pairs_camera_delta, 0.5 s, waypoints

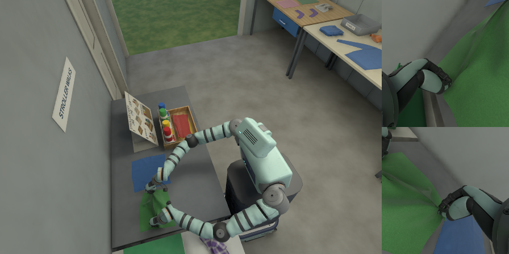R -245 412 1362, 6 63 77, -98 19 -8, 0, tips 14 35 104, 19 46 105, 4 45 104. L -204 581 1280, 5 64 77, 98 -18 8, 0, tips 13 -38 101, 17 -44 104, 3 -37 103. Base. Camera 1356, -7 -64 -77

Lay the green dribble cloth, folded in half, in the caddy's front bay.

R: position x=+0 y=+0 z=+0 thumb thumb_x=+1 thumb_y=+17 thumb_z=-7 index index_x=-2 index_y=-11 index_z=-4 middle middle_x=-1 middle_y=-3 middle_z=-1 | L: position x=+0 y=-4 z=-7 thumb thumb_x=+2 thumb_y=-11 thumb_z=-5 index index_x=+0 index_y=+11 index_z=-5 middle middle_x=+1 middle_y=+4 middle_z=-2 | base forward=+0 left=+0 turn_left=+0.0
